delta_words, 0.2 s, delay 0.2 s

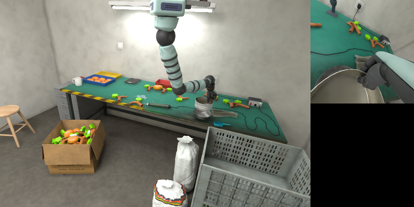R 513 626 1389, -11 99 -10, 74 15 66, 0, tips 15 40 123, 21 53 125, 5 52 124, -12 42 56, -28 40 52. Base. Camera 1544, 2 44 90, 100 -5 0

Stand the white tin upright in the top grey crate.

R right 48 near 92 cw 12t504531484i498481491m500488493r500499500l500500500 B500500500
